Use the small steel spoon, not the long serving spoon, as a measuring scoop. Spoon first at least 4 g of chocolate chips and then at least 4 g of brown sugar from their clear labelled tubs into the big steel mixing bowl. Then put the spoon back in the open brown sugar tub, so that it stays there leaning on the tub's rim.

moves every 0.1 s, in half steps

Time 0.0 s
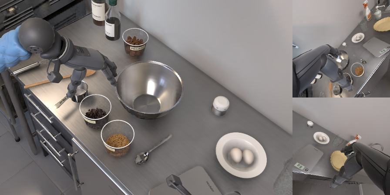C551 R555678308500600500589500546096t517487622i529606624m506607625r482607621e548646221 L479665388500600500411500454096t517513622i529394623m506393625r482393621e398666384

R498498497 L498496497
R500504496 L500504496e509510504
R501520497e505526504 L501518497e522538510
R502536499e509542506 L502536499e530562514
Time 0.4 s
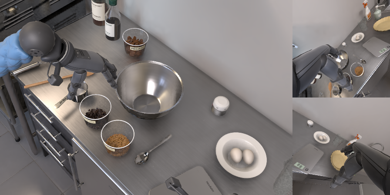C551 R556682308500600500589500546096t517487622i529606624m506607625r482607621e549648221 L479668388500600500411500454096t517513622i529394623m506393625r482393621e400670385

R502544499e511548507 L502544499e533570515
R498538497e510544505 L500538496e529564513
R496526493e508536505 L494526494e531554512
Le530536510
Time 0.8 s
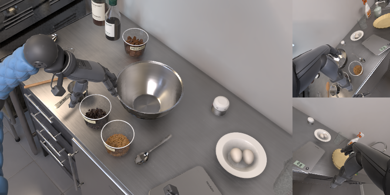C551 R556690308500600500589500546096t517487622i529606624m506607625r482607621e551658221 L479676388500600500411500454096t517513622i529394623m506393625r482393621e406684388

R497496495
hold
hold
hold
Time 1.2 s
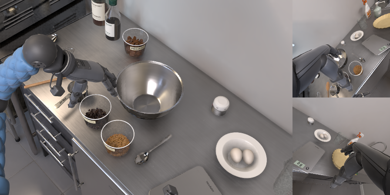C551 R555689308500600500589500546096t517487622i529606624m506607625r482607621e551658221 L479676388500600500411500454096t517513622i529394623m506393625r482393621e408686388

hold
Lm500505500r500501500
Lm500529496r502518501
R498498497 Lm500553478r504547491
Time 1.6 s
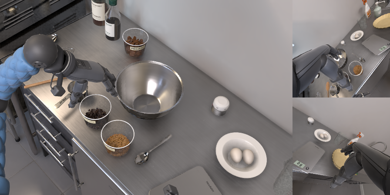C551 R555689308500600500589500546096t517487622i529606624m506607625r482607621e551658221 L479676388500600500411500454093t517513622i529394623m506411623r483404622e408686388

Li500501500m500553461r505563462
Lm500533456r503546446
hold
Lm500503487
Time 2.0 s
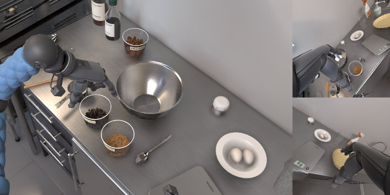C551 R555689308500600500589500546096t517487622i529606624m506607625r482607621e551658222 L479676388500600500411500454071t517513622i529395624m506456577r487460570e408686388

Lr500500495
L500498496t500498501i499506502
L508506498502490499500t500493502i499513502r500500499
L517516501501478497500t500489502i499516499
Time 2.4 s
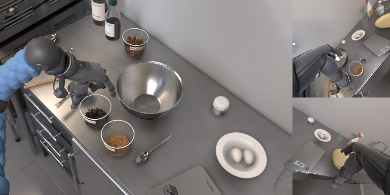C551 R555689308500600500589500546096t517487622i529606624m506607625r482607621e551658222 L481677389501600500414501449062t517509623i528404626m506456575r487460567e408686388

L523522503501472497500t500490501i499511497
L525524503501470497500t500489499i499509491
L527524502501468497500t500490493i499511485
L528526504501464497500t500489488i499511487
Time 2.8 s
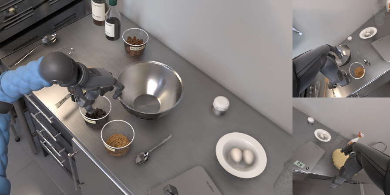C551 R555689308500600500589500546096t517487622i529606624m506607625r482607621e551658222 L486683390502600500426502433042t517496622i527418616m506456575r487460567e411687389

L528528504501464497500t500488485i499510492
L530528503501464497500t500489489i499510498
L531528505501462497500t500489494i500505500e537500503
L533530503501462497500t500490498i500505500e534492502
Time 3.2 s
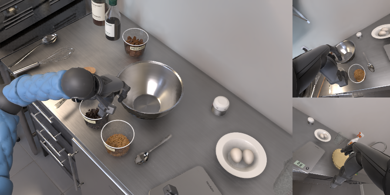C551 R555689308500600500589500546096t517487622i529606624m506607625r482607621e551658222 L494690392504600501451503413020t517480608i526431609m506456575r487460567e417687390

L530530503501464497500t500496500e529486501
L530528503502464496500e533490501
L531526505502464496500t500499500e536484501
Re501504502 L531528505501462497500t500498500e536476497
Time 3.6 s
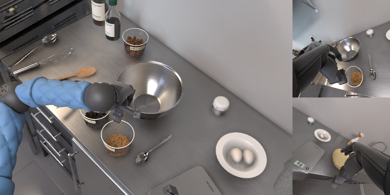C551 R555689308500600500589500546096t517487622i529606624m506607625r482607621e551658221 L500697393505600503474505404016t517477608i526433609m506456575r487460567e424684390

L531528505501462497500t500499500e536472494
L530528503501464497500t500498499i500504499m500500499r500500499e540470492
L530528503501464497500t500499500i500501500r500500499e541470491
L531530505502462496500t500497499i500502499e548476490
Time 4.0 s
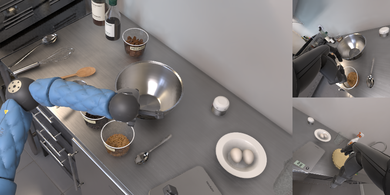C551 R555689308500600500589500546096t517487622i529606624m506607625r482607621e551658221 L508705395506600506506505400012t517475607i526435608m506456575r487460566e432678389

L533528503502462496500t500499501i500498501r500500501e549480489
L533528503500464496500r500500501e553484487
L531528505500464496500e552484485
L530528503501462497500e557486482
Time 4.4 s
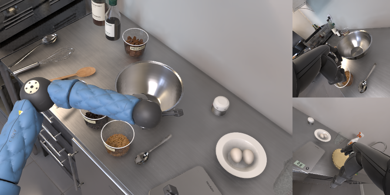C551 R555689308500600500589500546096t517487622i529606624m506607625r482607621e551658222 L515712397507599508535505406012t517474608i526433609m506456574r487460567e443674386

L530528503501462497500e559484478
L532530502501464497500t500500499e562484474
L531530505502464496500e558484472
L531532505502464496500e558488469
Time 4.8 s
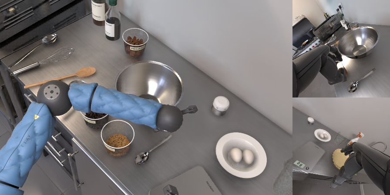C551 R555689308500600500589500546096t517487622i529606624m506607625r482607621e551658222 L522719399506599510560504420012t517474607i526433609m506456574r487460567e455670381

L528534504501464497500e562496467
L528538504501464497500e564506466
L526542505501466497500e562516467
L524546504501468497500e557530470
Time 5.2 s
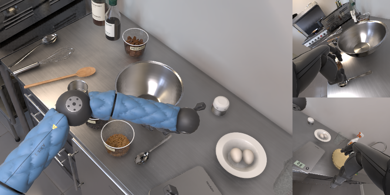C551 R555689308500600500589500546096t517487622i529606624m506607625r482607621e551658221 L529729401505599512579503439012t517474607i526433609m506456574r487460567e468671374

L521552504501470497500e553544472
L519552505501470497500e548548471
L516552504501474497500
L514546503501478497500
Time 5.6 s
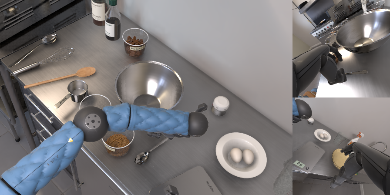C551 R556689308500600500589500546096t517487622i529606624m506607625r482607621e551658222 L533741402504599513590502457012t517474607i526433609m506456574r487460567e478680368

L507528500502486499500
hold
hold
hold
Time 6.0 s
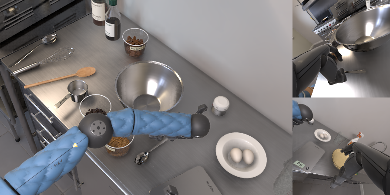C551 R555689308500600500589500546096t517487622i529606624m506607625r482607621e551658222 L534743402503599514592502461012t517474607i526433609m506456574r487460567e482684366

hold
L497496495
L496494493
hold
hold
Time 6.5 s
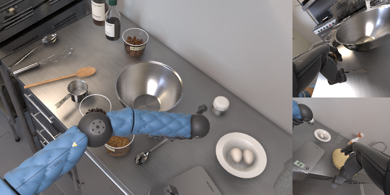C551 R555689308500600500589500546096t517487622i529606624m506607625r482607621e551658222 L534743402504599514592502461012t517474607i526433609m506456574r487460567e481684366

L496498498
L495510499
L495526499501500497500
L496540500
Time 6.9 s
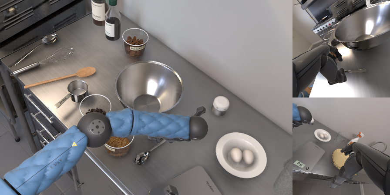C551 R555689308500600500589500546096t517487622i529606624m506607625r482607621e551658222 L533746402504599514592501461012t517474607i526433609m506456574r487460567e481685367

L499546503
L504546507
L507542507
L505532504
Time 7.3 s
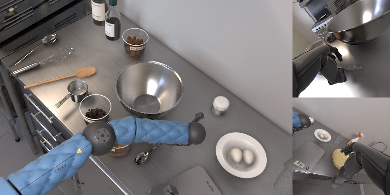C551 R555689308500600500589500546096t517487622i529606624m506607625r482607621e551658222 L535757404505599514592501461012t517474607i526433609m506456574r487460567e483692365

L503524501
L499518498
L496516498
L496512498
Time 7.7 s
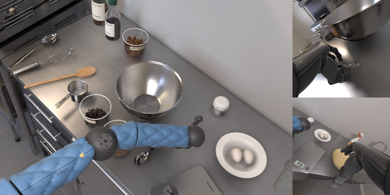C551 R555689308500600500589500546096t517487622i529606624m506607625r482607621e551658222 L535763405505599514592501461012t517474607i526433609m506456574r487460567e485696363

L498510497
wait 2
Lt500501501
hold
L496498498
L496502498
L496504498
hold
